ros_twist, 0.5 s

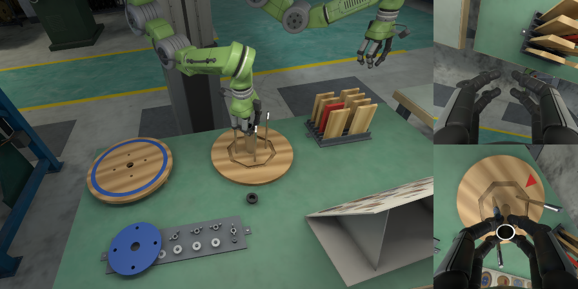R 507 -21 147, -10 16 -98, -47 86 19, 4, tips 19 -10 145, 18 10 146, -18 9 146, -18 -10 145. L 472 527 208, 0 0 -100, 0 -100 0, 17, tips 18 17 146, 18 -16 147, -18 -16 147, -18 16 147. Base. Camera 1041 -330 660, -68 25 -68, 42 90 -9

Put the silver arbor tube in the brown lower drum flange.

right_twist: {linear: {x: -0.025, y: 0.042, z: -0.012}, angular: {x: -0.33, y: -0.18, z: 0.00}}
right_gripper: {position: 0.000}
right_thumb: {thumb_x: 0.000, thumb_y: 0.000, thumb_z: 0.000}
right_index: {index_x: 0.000, index_y: 0.000, index_z: 0.000}
right_middle: {middle_x: 0.000, middle_y: 0.000, middle_z: 0.000}
right_ring: {ring_x: 0.000, ring_y: 0.000, ring_z: 0.000}
left_twist: {linear: {x: 0.000, y: 0.000, z: 0.000}, angular: {x: 0.00, y: 0.00, z: 0.00}}
left_gripper: {position: 0.017}
left_thumb: {thumb_x: 0.000, thumb_y: 0.000, thumb_z: 0.000}
left_index: {index_x: 0.000, index_y: 0.000, index_z: 0.000}
left_middle: {middle_x: 0.000, middle_y: 0.000, middle_z: 0.000}
left_ring: {ring_x: 0.000, ring_y: 0.000, ring_z: 0.000}
cmd_vel: {linear: {x: 0.000, y: 0.000}, angular: {z: 0.000}}
